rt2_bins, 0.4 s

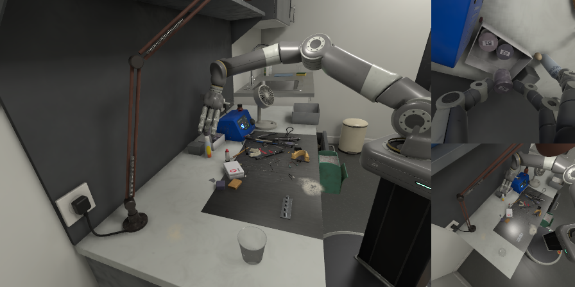R 501 -630 922, 34 -1 -94, 36 92 12, 33, tips 0 -29 176, 30 105 171, 0 27 178, -30 105 171. Camera 827 312 1285, -33 -85 -42, -92 39 -8

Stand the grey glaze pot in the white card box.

0 125 128 100 125 123 127 225 128 128 128 128 128 128 128 128 128 128 128 128
